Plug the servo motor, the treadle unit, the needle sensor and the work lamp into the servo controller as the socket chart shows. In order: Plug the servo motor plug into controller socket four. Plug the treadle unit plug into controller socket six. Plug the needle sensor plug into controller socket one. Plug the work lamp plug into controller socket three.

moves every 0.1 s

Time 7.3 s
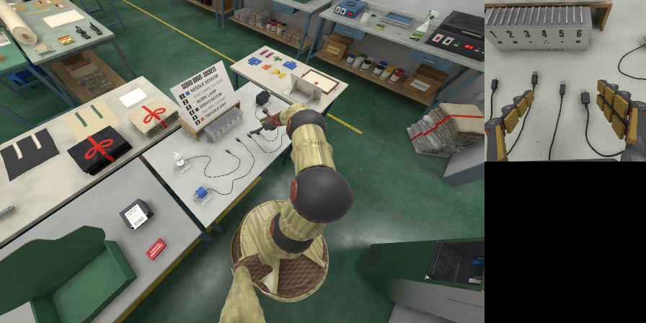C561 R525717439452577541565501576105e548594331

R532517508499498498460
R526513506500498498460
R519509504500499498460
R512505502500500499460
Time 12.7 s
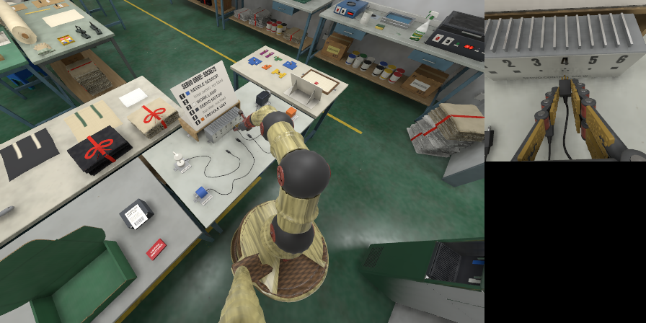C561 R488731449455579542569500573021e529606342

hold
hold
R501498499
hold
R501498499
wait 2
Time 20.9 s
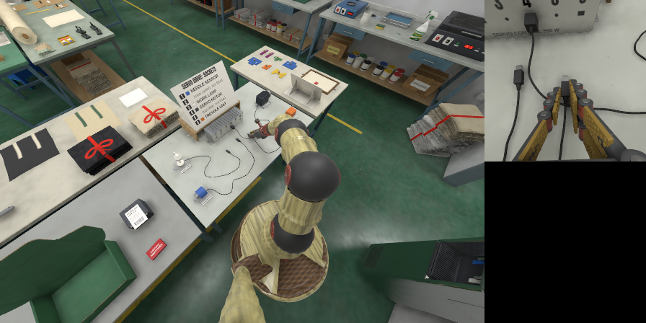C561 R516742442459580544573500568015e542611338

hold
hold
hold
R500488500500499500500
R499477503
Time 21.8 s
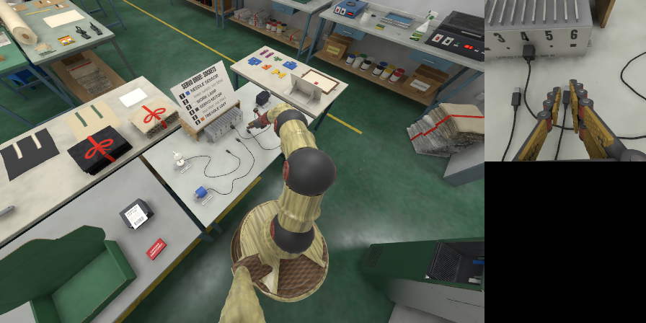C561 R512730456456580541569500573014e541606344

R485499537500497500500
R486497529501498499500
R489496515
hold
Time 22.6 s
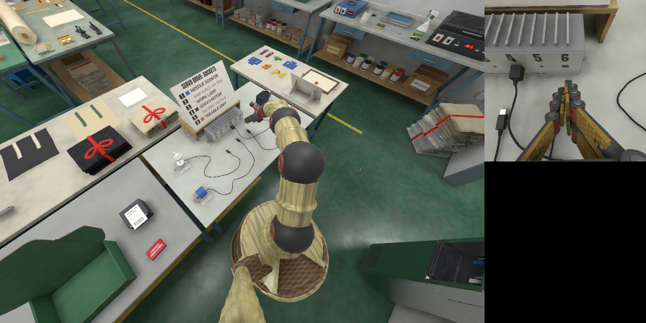C561 R507730466455580540567500575000e539612353

R510494480500504500500
R517489470501505500500
R521488464501504500500
R519489466500504500500
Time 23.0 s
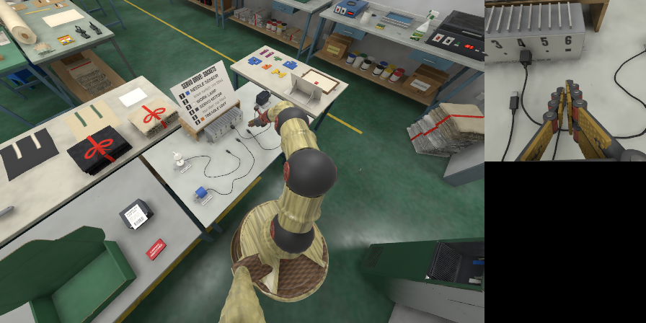C561 R515727453458579544572499570006e541604344

R516492472499504500500
R511495480499504500500
R507497486
R503497493500501500500
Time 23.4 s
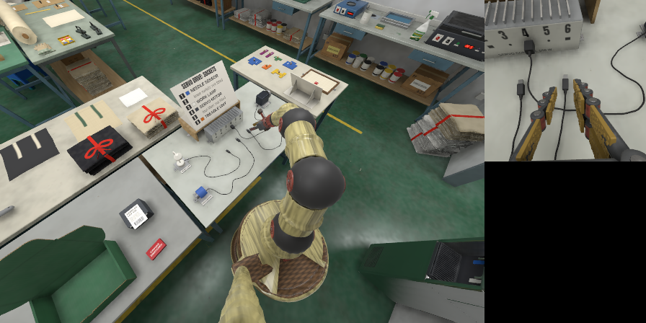C561 R519725446460579546575500566030e543598337

hold
hold
hold
R497503501500501500500
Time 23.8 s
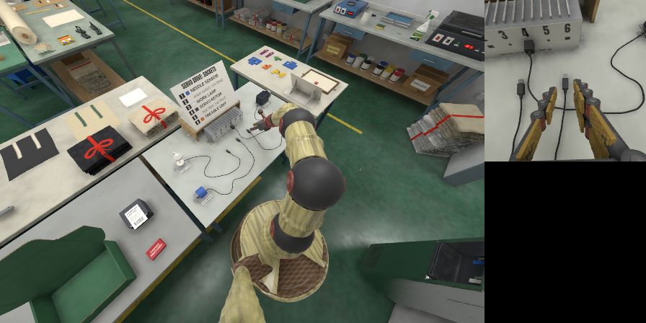C561 R519725446460579546575500566030e543598336

R494509504
R490515508500502500500
R489518510500502500500
R490519509500502500500
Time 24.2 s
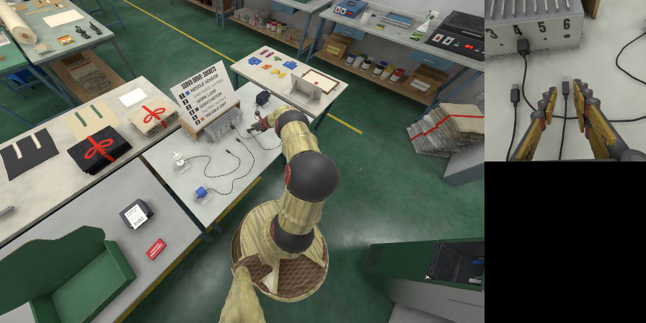C561 R516732449461580546577500564030e541604341

R493519506
R495516503501501500500
R497513501
R499508500
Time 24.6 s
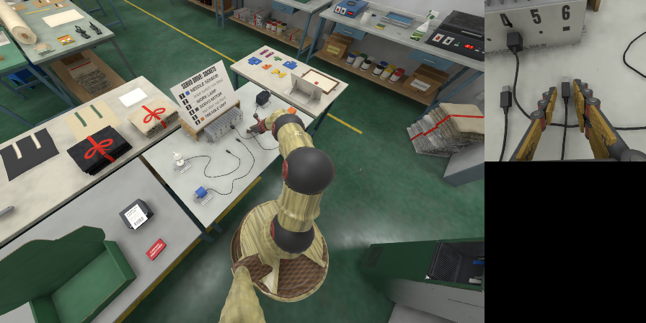C561 R514741451461579547578500563030e540611343

R500505499
R500502498
hold
hold
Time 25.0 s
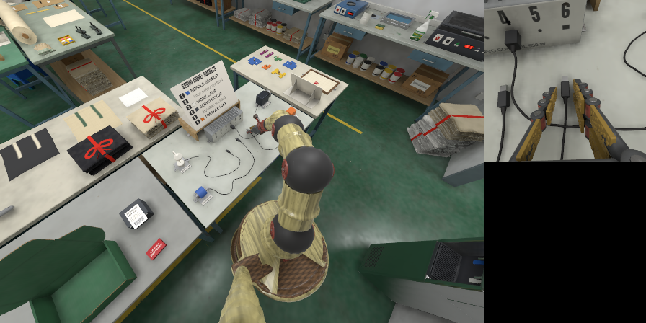C561 R514741452462579548578500563030e540612344

R499500498499500500470
hold
hold
hold
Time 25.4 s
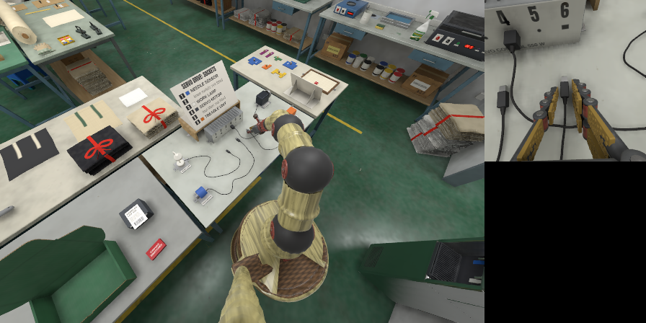C561 R514741452462579547578500563021e540612344

R499499497
hold
hold
hold
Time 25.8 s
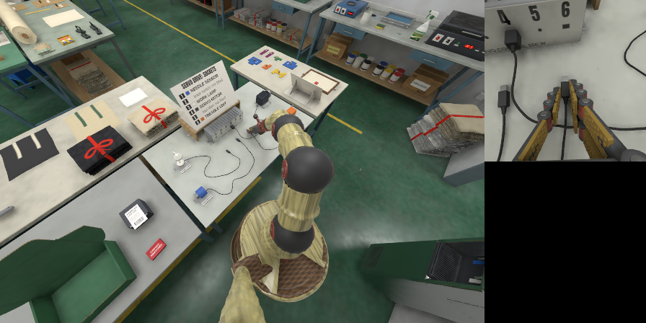C561 R514741452462580547578500563015e540612344

hold
R499488499500499500500e500498500
R498476501500497500500
R495470514500495500500
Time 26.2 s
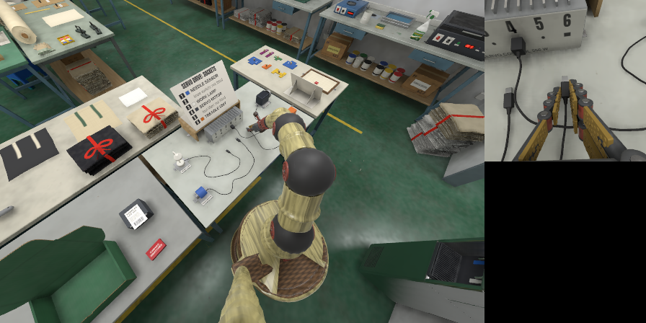C561 R513735453460579546576500565015e540609343

R490474525500493500500
R485485532500492500500
R483495530500493500500
R486499521500496500500
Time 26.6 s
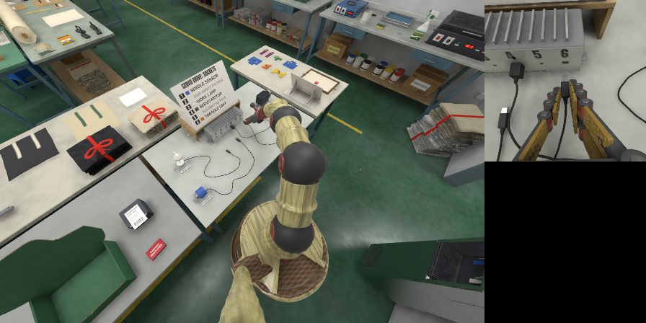C561 R507731465455580540568501573015e539610352

R489497511501499500500
R494495503
hold
hold
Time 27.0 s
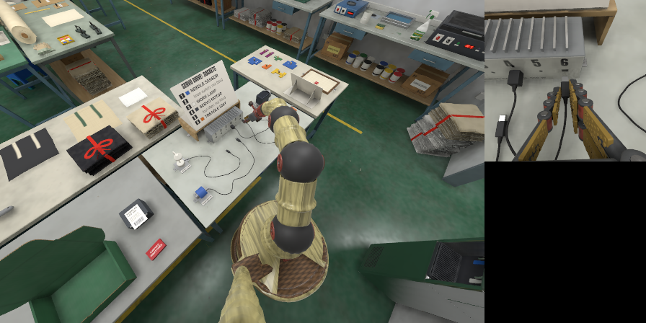C561 R505730468455580541568501573015e538612354

hold
hold
hold
hold
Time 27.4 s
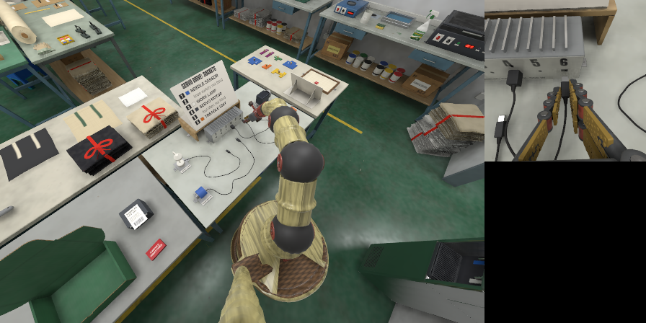C561 R505731468455580541568501573015e538612354

R496497501
R493497504
R493497505
R495498504501500500500
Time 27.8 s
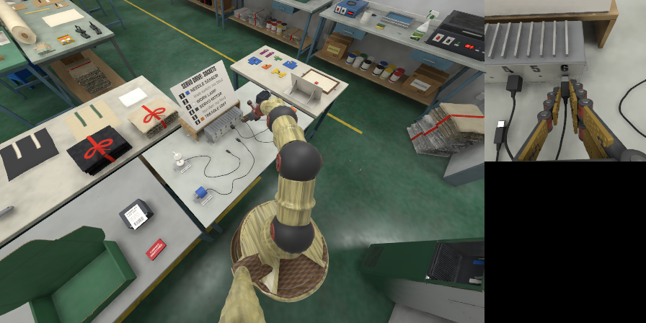C561 R503730469455580541568501573015e536613355

R496497503
R495497503
R493496505
R492496506
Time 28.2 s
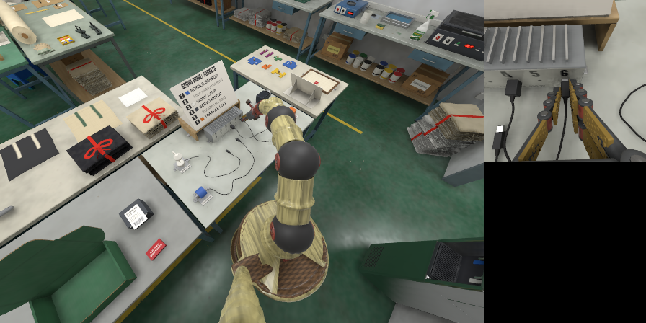C561 R501730472456580541568500573015e535614357

R492496506
R492496507
R492496507
hold
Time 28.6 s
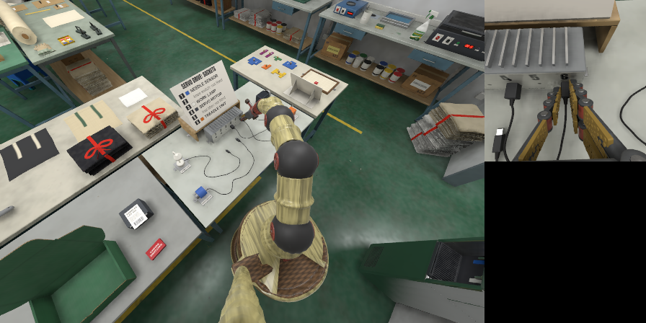C561 R499730473456580540568501573015e534615358

R498497501
R501497498
R501497497
R501497497
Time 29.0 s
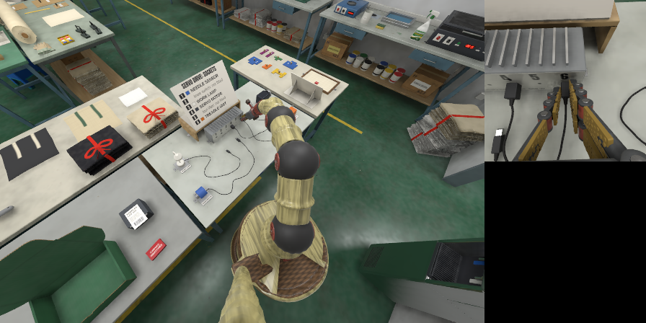C561 R500730472455579541568500573015e535614356

R501497497
hold
hold
R500497498500500500515
R499498498
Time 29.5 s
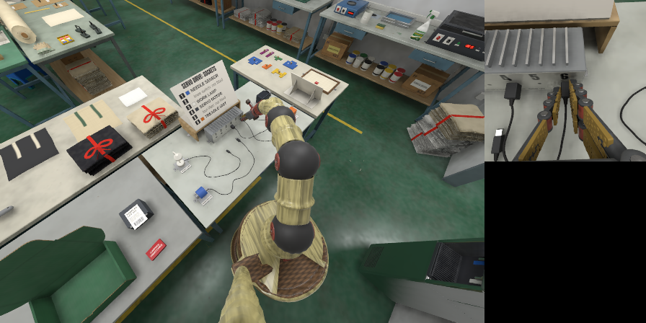C561 R500730472455579541568500573015e535614356

hold
hold
hold
R499498499
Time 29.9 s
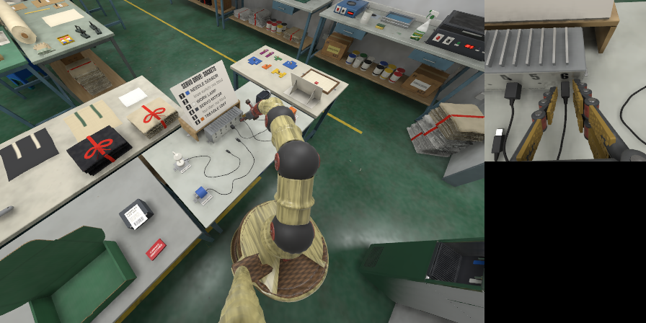C561 R500730472455579541568500573030e535614357

hold
hold
hold
R503488494
R506479486
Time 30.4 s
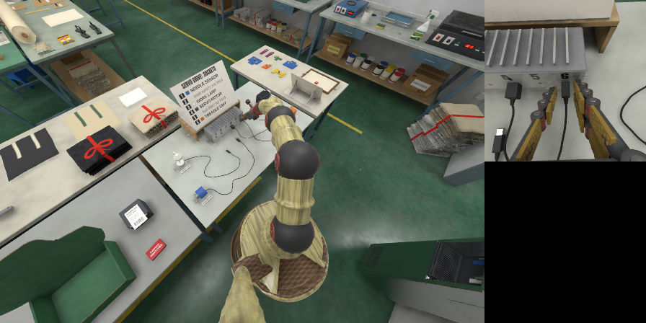C561 R501729471455579541568500573030e535613356

R507475472
R505480456e502474476
R501489448500499499500e500479471
R498499446e498485471
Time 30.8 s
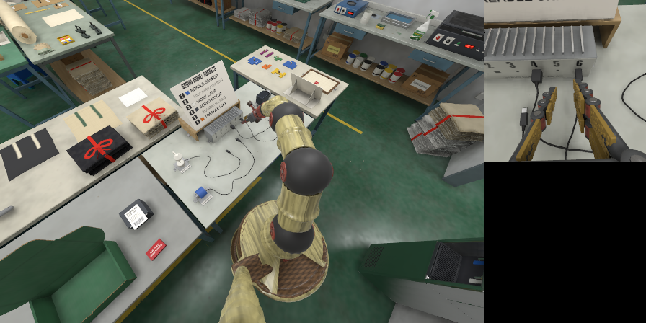C561 R503721458456579542568500573030e536600343

R496505446499499500500e498489473
R495505447e498490473
R496505452499498500500e498492476
R497504460e499494481
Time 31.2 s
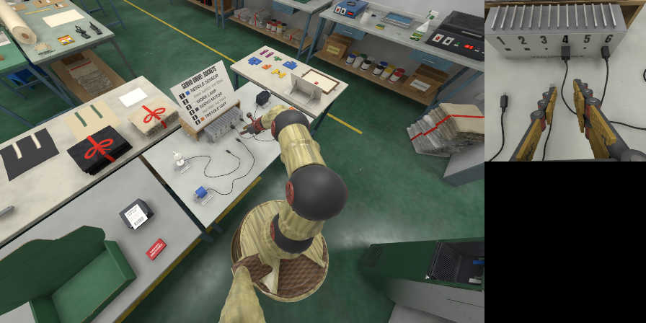C561 R502724434456579542567499574030e536594330

R498502471e499497488
R498501481e499498494
R499500490e499499501
hold
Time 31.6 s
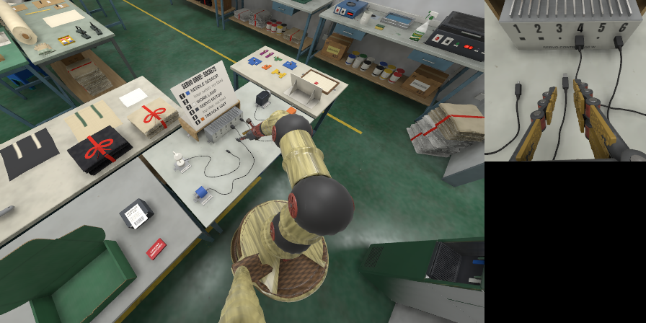C561 R501725425455580541567499574030e536593325

hold
hold
hold
hold
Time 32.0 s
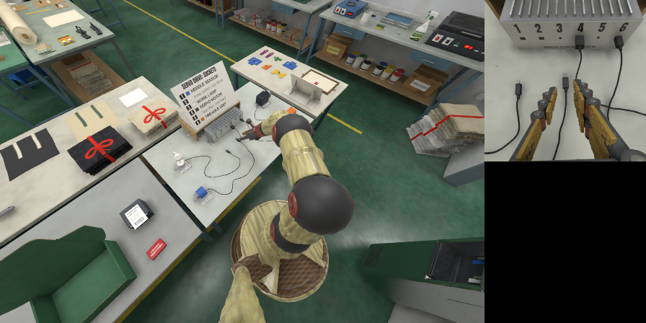C561 R501725425455580541567500574030e536593325

R492503502500500500493
R484508505
R480514507
R482517507
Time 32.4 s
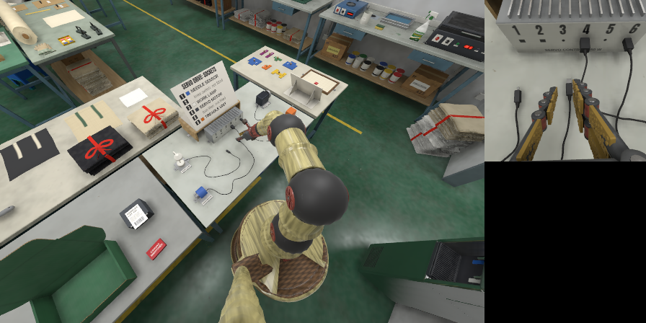C561 R495729428455580540567500575028e533596329

R489519504
R497517501
R503511502
R506504504
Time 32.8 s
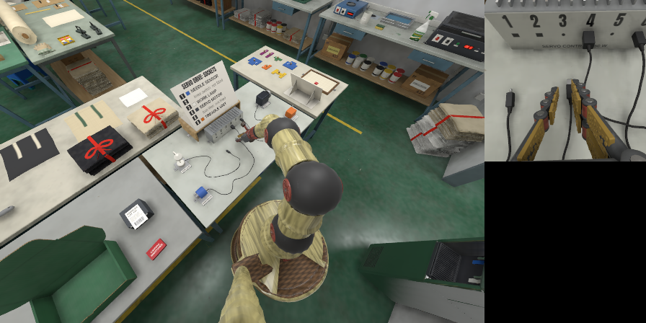C561 R493737430455580540567500575023e532603331

R505501503
R502500502
R501505500
R501510499
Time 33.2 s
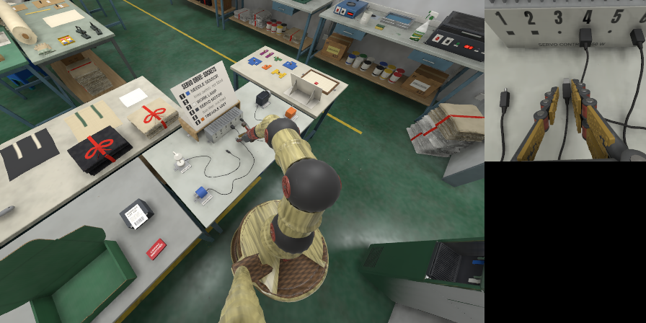C561 R494739431455580540567500575023e532605333

R500510498
R500504499
hold
hold
R500499499500500500477
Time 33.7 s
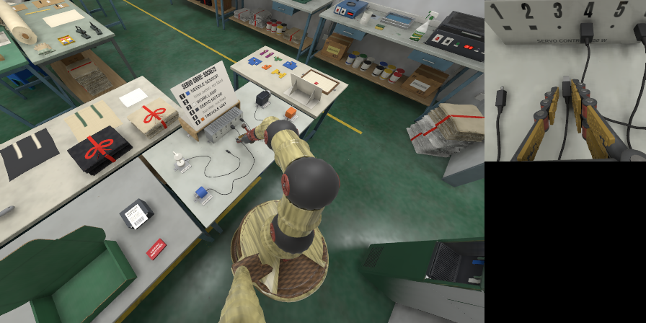C561 R494742431455580541567500575023e532607333

hold
hold
hold
hold
R500498498
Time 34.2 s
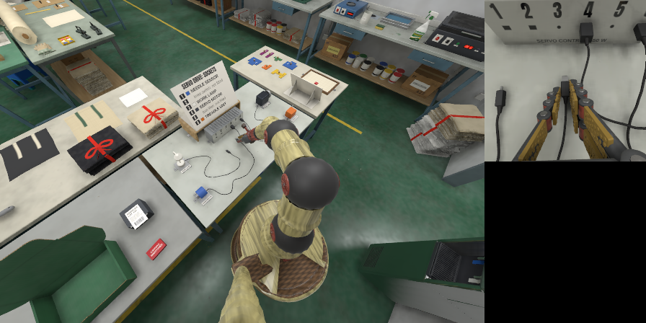C561 R494742431455580540567500575016e532607333

hold
hold
hold
hold
hold
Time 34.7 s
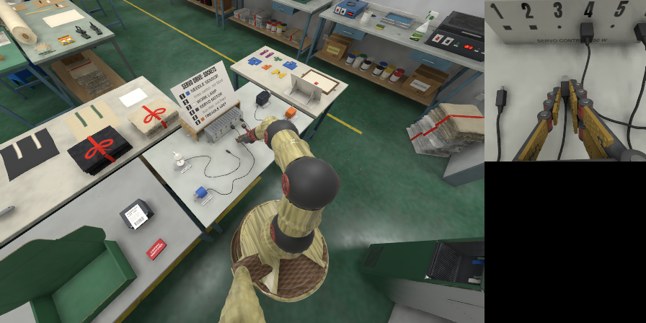C561 R494742431455580540567500575015e532607333

R501498499
hold
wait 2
R499490498
R496480496
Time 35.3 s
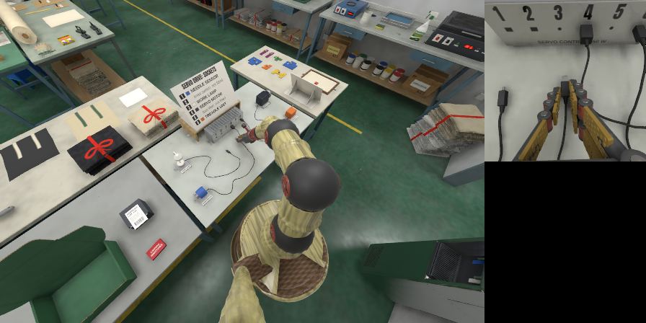C561 R494739430455580541567500574015e532606332

R486473492
R476473487499501500500
R466481484
R460491484500500500500
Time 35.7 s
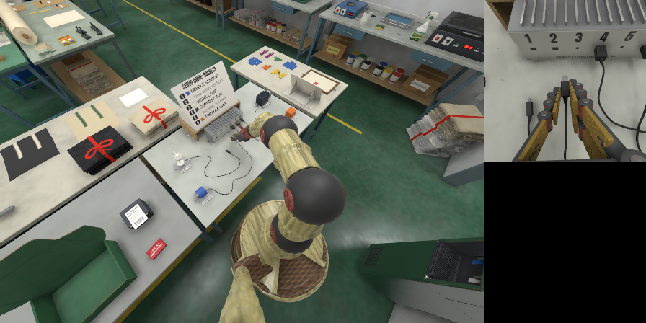C561 R482730425456580541568500574015e527597328

R458499485500500500500
R460499488
R466499493500501501500
R472498499
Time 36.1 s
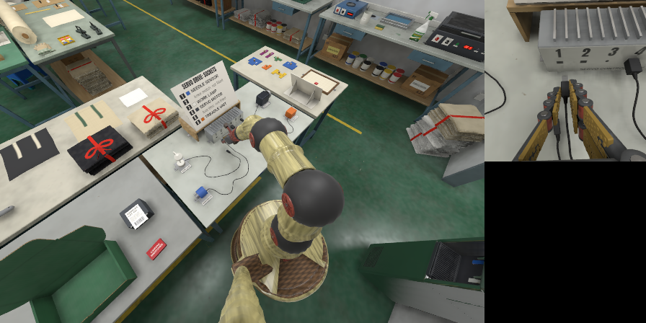C561 R466731421457580541568500573015e520597326

R481498504
R490498506
R497498504
hold
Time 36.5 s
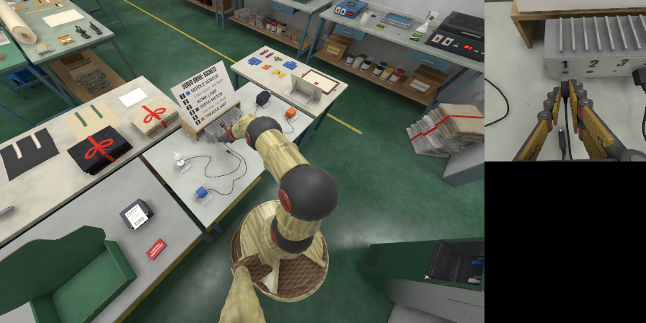C561 R462731423456580541568500573015e517598327

hold
hold
R501499499
hold
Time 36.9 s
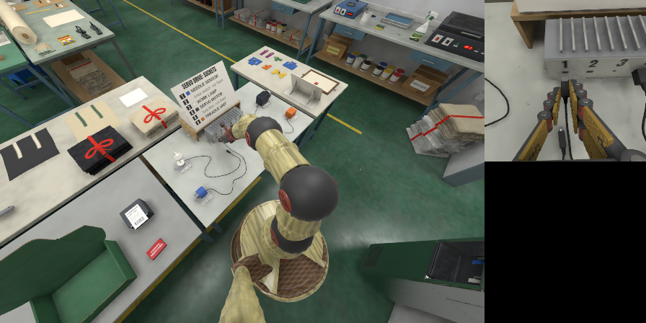C561 R462731423456580541568500573015e517598328

hold
R502499499
hold
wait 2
R500498501
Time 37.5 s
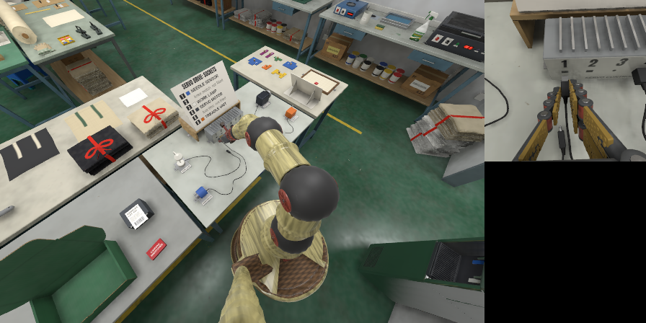C561 R462731423456580541568500573015e517598328

R498498503501500500500
R497498503
R497497503
R496497504
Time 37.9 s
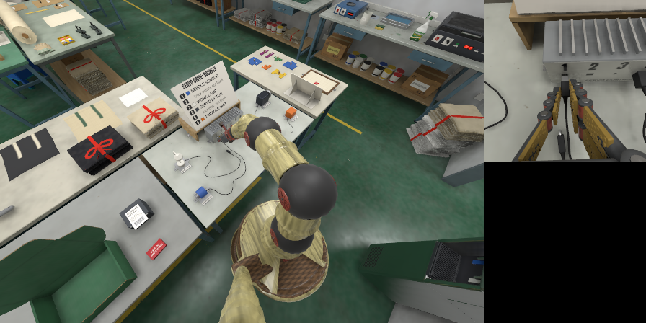C561 R461731425456580542568499573015e516599328

R496498505
R495498505
R493497507
R493497507
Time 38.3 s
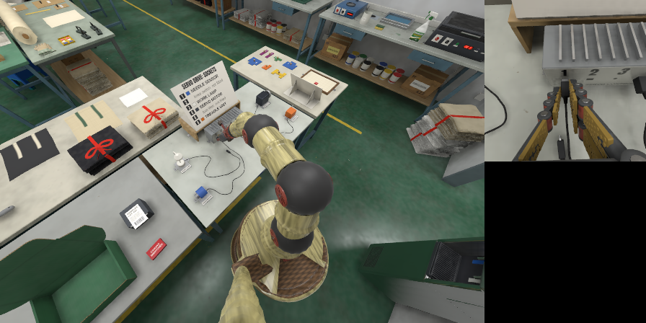C561 R458731427457580541568499573015e514598331

R493497507
hold
hold
R499497502
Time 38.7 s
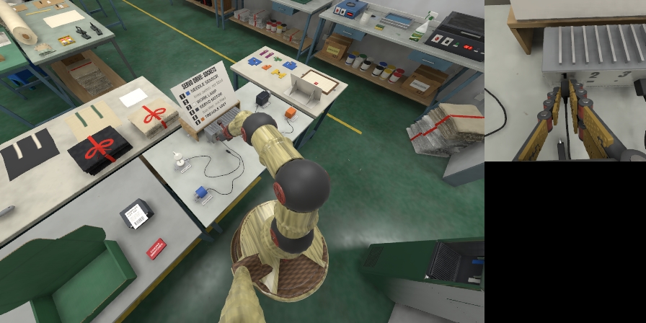C560 R457731428457580541569500573015e513598333

R502497499
R503497498
R503497497
hold
